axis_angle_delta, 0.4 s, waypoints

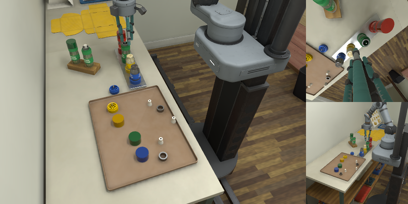R 398 -278 171, 0 -1 -100, 1 -100 1, 39. Base. Camera 588 718 766, -21 -67 -71, -95 31 0

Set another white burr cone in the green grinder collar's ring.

position: -0.8 15.1 -2.6; rotation: 0.78 0.62 0.06 0.4
base: 0.0 0.0 0.0
